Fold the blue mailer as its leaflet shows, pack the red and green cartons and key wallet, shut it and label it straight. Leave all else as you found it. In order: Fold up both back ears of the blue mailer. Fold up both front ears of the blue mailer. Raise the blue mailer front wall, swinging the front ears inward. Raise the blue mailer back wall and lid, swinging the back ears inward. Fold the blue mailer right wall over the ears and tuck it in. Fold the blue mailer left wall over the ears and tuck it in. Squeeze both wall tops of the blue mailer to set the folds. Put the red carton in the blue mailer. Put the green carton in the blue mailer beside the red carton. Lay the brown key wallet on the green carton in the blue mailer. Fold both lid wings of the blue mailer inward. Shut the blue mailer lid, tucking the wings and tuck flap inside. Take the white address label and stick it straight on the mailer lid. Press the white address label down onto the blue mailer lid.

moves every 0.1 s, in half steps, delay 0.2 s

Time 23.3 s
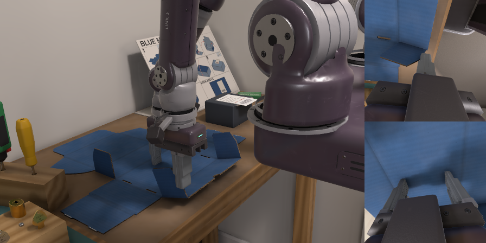C520 R488605470500600500421500562079e528493462 L496591426501600499578499437000e510468409

L457488536
L457496536
L459502537
L461510533
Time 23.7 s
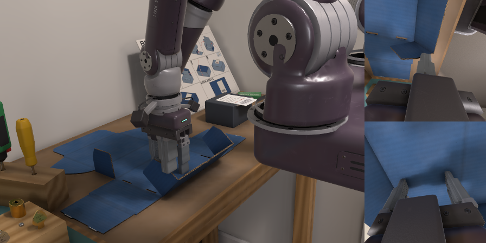C520 R488605470500600500421500562079e528493462 L488587432500600499578499437000e507467410

L461518531
R506524499 L466522528
R506508499 L479518517
R506484499500500500479
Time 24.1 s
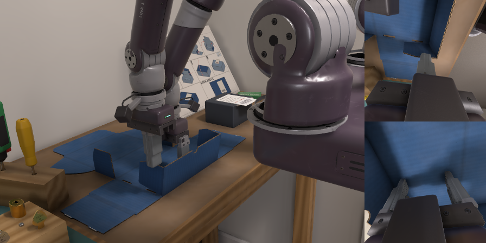C520 R488605470500600500421500562079e528493462 L480588439500600500578500437000e503471413

R511446495
R511414493
R513410492
R513418492500502498500
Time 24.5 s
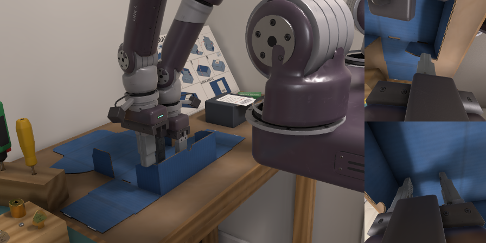C520 R490598469499600500421500562058e531483461 L478588441500600500578499437000e503472414

R518438486
R523458479
R535476468
R542490457
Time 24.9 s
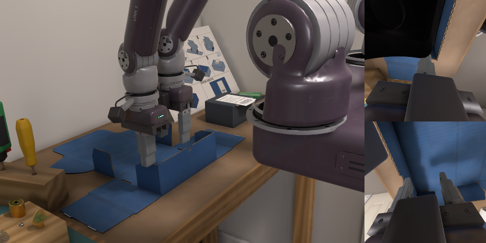C520 R494583467500600500422499562058e538472458 L478588441500600500578500437000e503472414

R542502459
R535510466
R523526479
R510540489
